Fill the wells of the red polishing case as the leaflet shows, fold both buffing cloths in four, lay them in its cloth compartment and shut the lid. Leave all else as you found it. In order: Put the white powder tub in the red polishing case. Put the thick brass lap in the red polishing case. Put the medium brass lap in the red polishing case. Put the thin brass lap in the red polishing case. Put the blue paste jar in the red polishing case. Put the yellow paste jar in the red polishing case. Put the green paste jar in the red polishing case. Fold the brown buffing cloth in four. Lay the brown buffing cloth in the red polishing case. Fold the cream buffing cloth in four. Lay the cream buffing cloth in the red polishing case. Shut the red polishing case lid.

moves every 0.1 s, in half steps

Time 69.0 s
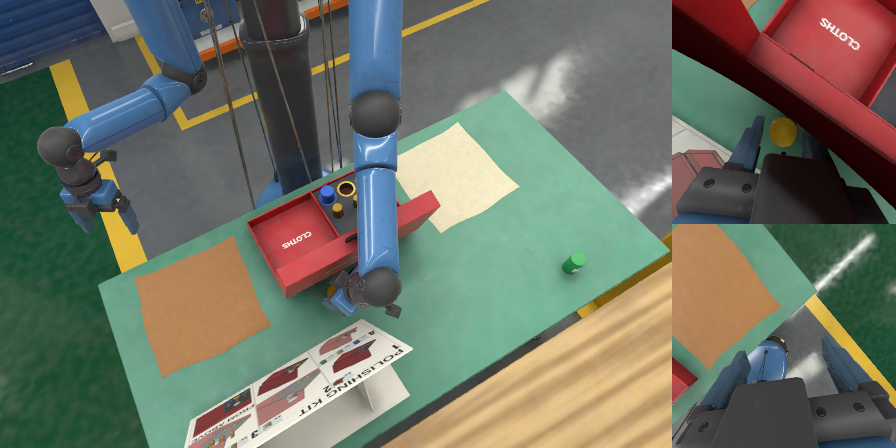C561 R368717374499598480400500506094e408679453 L490744345462588527559500581043e512661403

hold
hold
hold
hold
L503480496
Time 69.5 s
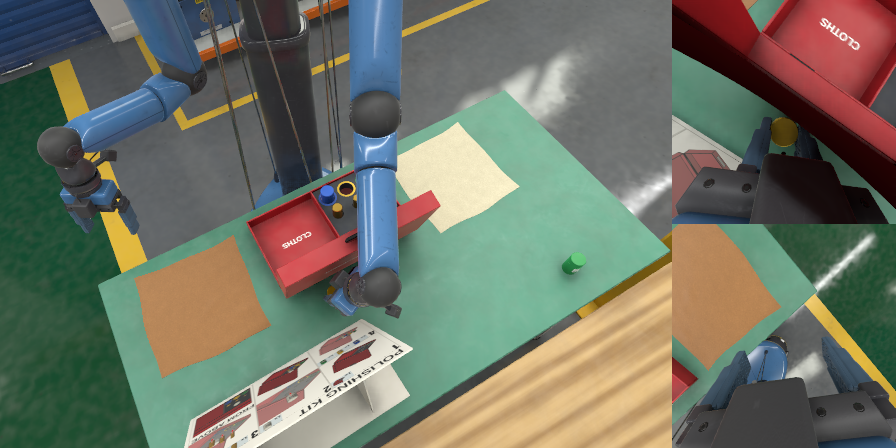C561 R368717374499598480400500506094e408679453 L490744345462588527559500581033e512661403

L510458492
L533444490500494500500
L558440496502488500500
L584460509502482500500
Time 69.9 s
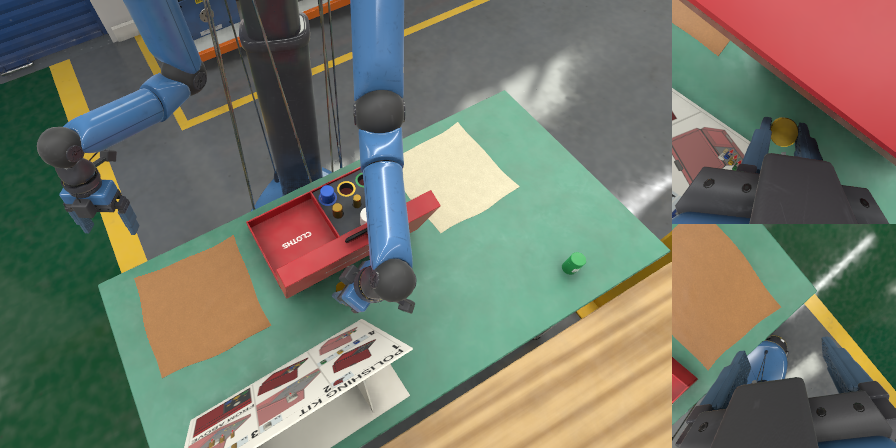C561 R368717374499598480400500506094e408679453 L497733343461588525555500584033e515664406

L598482518502476500500
L603492523500474500500
L605494524500474500500
L603496527502474498500
